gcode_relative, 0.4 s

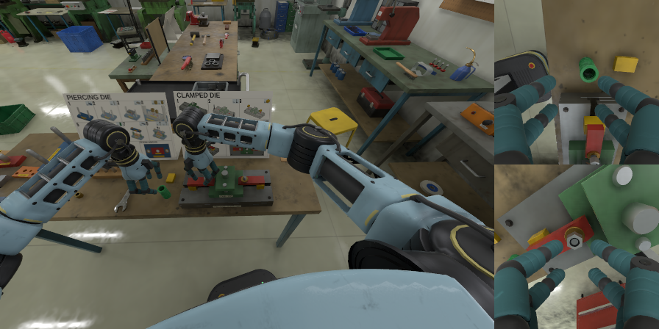R 486 36 132, -6 6 -100, -69 -72 0, 28, tips 19 -22 131, 19 23 131, -19 22 131, -19 -22 131. L 506 212 133, 1 -1 -100, 97 -26 1, 44, tips 19 30 130, 19 -30 131, -19 -30 131, -19 30 130. Base. Camera 127 -20 623, 59 -18 -79, -28 -96 0

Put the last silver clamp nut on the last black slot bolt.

T1 G91 G1 X16.2 Y-83.5 Z46.5 A0.1 B-0.3 C11.9 S28.2
T2 G91 G1 X0.0 Y0.0 Z0.0 A0.0 B0.0 C0.0 S44.1
